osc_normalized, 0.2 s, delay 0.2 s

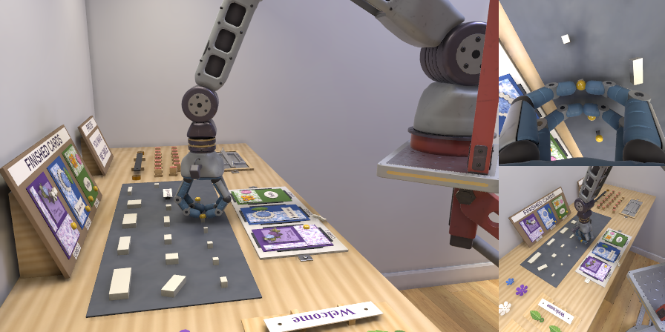R 698 291 7, 0 0 -100, 89 46 0, 12, tips 18 -15 130, 18 13 131, -18 9 130, -18 -6 131. Base. Camera 142 1018 351, 50 -83 -24, -86 -52 0

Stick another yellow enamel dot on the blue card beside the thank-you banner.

[0.000, 0.000, 0.000, 0.000, 0.000, 0.000, 1.00, 0.000, 0.019, 0.000, 0.000, -0.031, -0.013, 0.000, -0.029, -0.010, 0.000, 0.023, -0.015, 0.000, 0.000, 0.000]
